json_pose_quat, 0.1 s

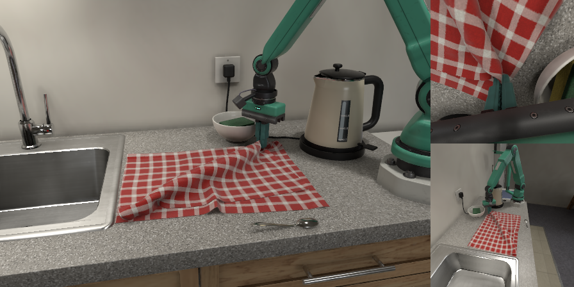R 389 30 28, 0 0 -100, 99 -15 0, 2. Camera -6 842 400, 52 -76 -38, -83 -56 -1
{"arm": {"position": [0.389, 0.030, 0.028], "rotation": [0.001, 0.757, 0.653, 0.001], "gripper": 0.002}}

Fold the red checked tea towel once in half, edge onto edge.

{"arm": {"position": [0.388, 0.030, 0.027], "rotation": [0.000, 0.757, 0.653, 0.000], "gripper": 0.028}}
